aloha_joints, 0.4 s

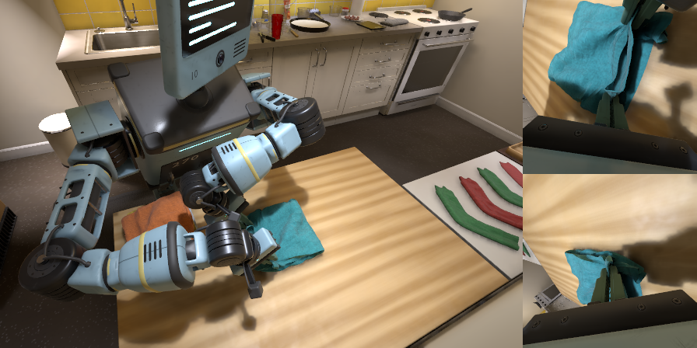R joints 117 32 -78 99 -83 66 -106, 537 -16 43, 2 57 -82, -16 -81 -57, 4. L joints 145 -9 -107 100 99 -104 98, 413 -4 33, 25 54 -81, -2 -83 -56, 3. Torso joints 272. Base. Camera 781 -255 648, -58 45 -68, 59 81 4
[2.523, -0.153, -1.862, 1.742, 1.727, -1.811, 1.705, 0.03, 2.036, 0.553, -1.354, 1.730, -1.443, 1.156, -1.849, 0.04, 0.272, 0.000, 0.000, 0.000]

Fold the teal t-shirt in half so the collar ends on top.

[2.514, -0.153, -1.853, 1.740, 1.719, -1.823, 1.707, 0.05, 2.035, 0.557, -1.353, 1.734, -1.444, 1.155, -1.850, 0.00, 0.270, 0.000, 0.000, 0.000]
